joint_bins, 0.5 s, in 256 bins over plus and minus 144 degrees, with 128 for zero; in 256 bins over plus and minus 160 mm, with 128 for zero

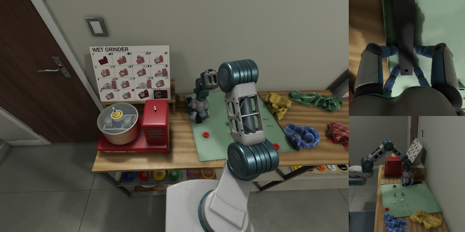R joints 31 -45 44 97 0 39 136, 608 8 23, 0 0 -100, -54 -84 0, 65, tips 0 -42 158, 43 0 158, 0 42 158, -43 0 157. Torso joints 590. Base. Camera 15 163 775, 62 0 -79, -1 -100 0

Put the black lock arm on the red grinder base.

129 129 128 128 128 128 126 104 128 128 128 128 128 128 128 128 128 128 128 128 128 128 128 128
